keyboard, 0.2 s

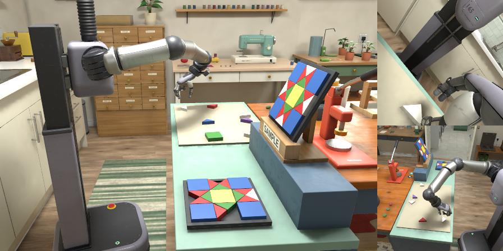R -22 389 1412, 0 100 0, -99 0 -11, 36, tips 12 15 104, 20 64 106, 6 64 105, -9 34 56. Base. Camera 1269, 0 36 93, 100 0 0

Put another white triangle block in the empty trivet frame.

> a1 f9
